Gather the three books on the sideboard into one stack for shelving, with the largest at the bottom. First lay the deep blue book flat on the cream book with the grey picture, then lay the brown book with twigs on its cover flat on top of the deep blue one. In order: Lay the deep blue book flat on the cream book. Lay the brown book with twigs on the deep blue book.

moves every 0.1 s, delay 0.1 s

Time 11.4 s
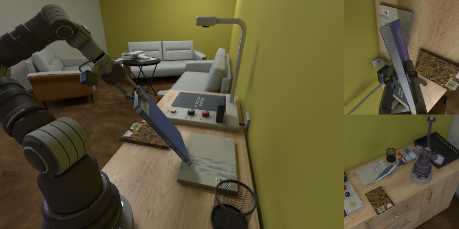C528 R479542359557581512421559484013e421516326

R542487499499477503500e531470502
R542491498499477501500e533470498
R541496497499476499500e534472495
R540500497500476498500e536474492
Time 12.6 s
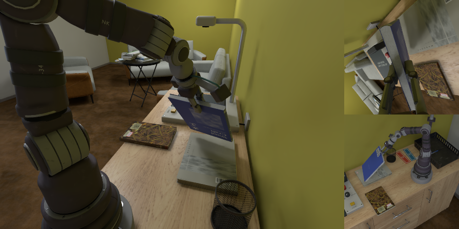C528 R518546356534576556461565435012e462492309

R533521494509479496500e557525473
R530520494508481496500e548528479
R520514496506487497500e532522487
R511507498e517513494
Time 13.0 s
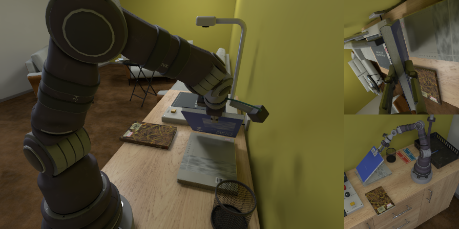C528 R529553354522569569479573434012e481499298

Re506505498
R501500500
hold
R500499500502500500500
hold
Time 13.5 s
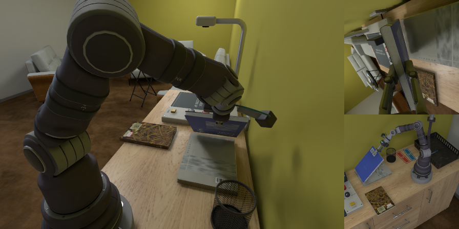C528 R530554353520568571482574435012e485502297

hold
hold
R500508500501499501500
R500516501501499502539
R499515501
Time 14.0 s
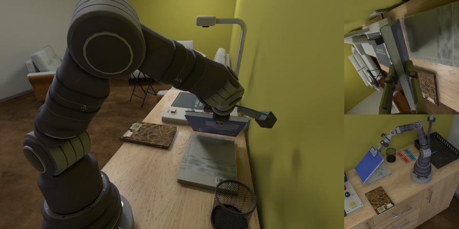C528 R530555354520567572482574435012e486502297

hold
R500503500500500500500
R500501500
hold
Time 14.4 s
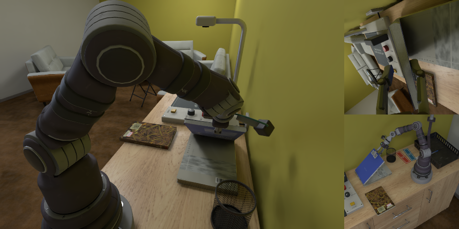C528 R530559354518567572482574436035e488504296

hold
hold
R500500499
R499506494499502498500
R497514488499504496500
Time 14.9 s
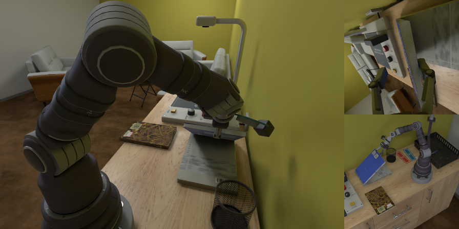C528 R530559354518567572482574436052e488504296

R496523483498507494500
R495531480497509492500
R495538478495512490500
R494544478494513489500
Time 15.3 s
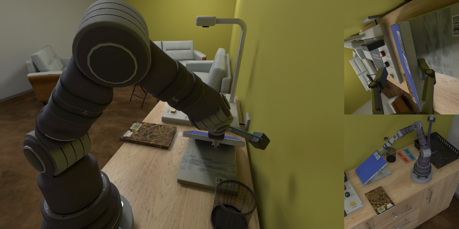C528 R529565349527567569482574436052e487504295

R494546480492513489500
R495544484490513490500
R495537487490511492500
R496529488491508494500
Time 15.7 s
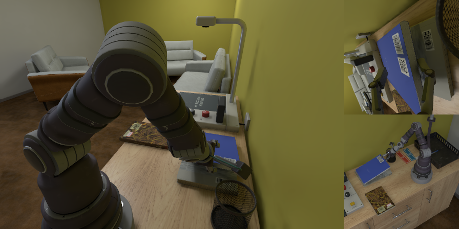C528 R527580342545567559481572433052e492509294

R495518486
R495507483497502498500
R496494485
R497483490499501500496
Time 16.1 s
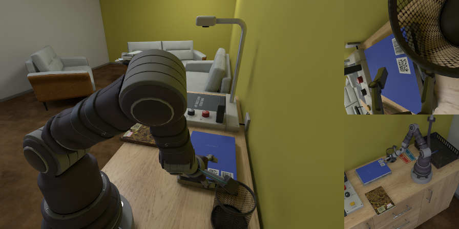C528 R526588338553569550480567429052e495513293

R494474502498503503500
R489471512496507507489
R484475524495511511500
R481482531494515513487
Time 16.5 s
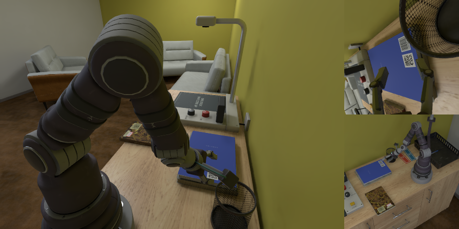C528 R524581337552571547476565428047e489504297

R479489536494517515500
R479493538495518515491
R478496538497519516500
R478498537498519516493
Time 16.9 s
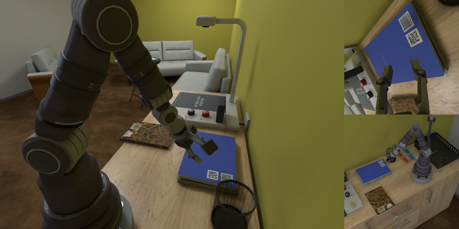C528 R517576348546582533454554430030e481498310

R476500536499520516500
R476502536500520516494
R475504536501520515500e510516525
R474506535502519515495
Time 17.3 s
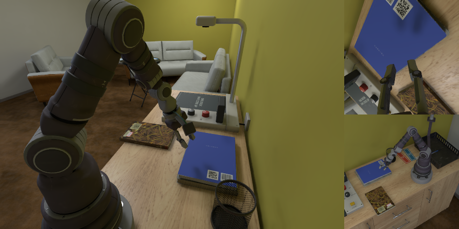C528 R510576361537590522431542442020e482500319

R473508534502520514500
R473509533503520513484
R473510533504520513500
R473510533505520512500
